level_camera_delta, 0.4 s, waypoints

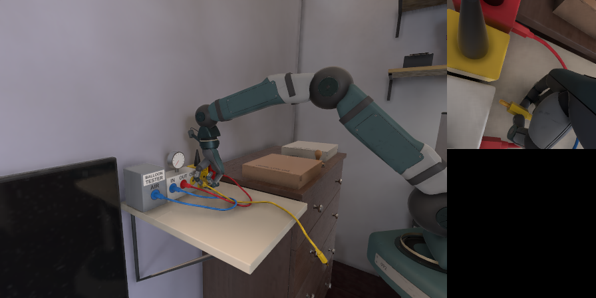R -70 270 713, -47 83 -30, 76 56 32, 1, tips 18 35 106, 19 57 107, 7 45 63. Base. Camera 298, 0 19 98, 100 0 0

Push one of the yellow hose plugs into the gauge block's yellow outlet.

R498498504500478504499t502515492i503484490m500499501 B500500500
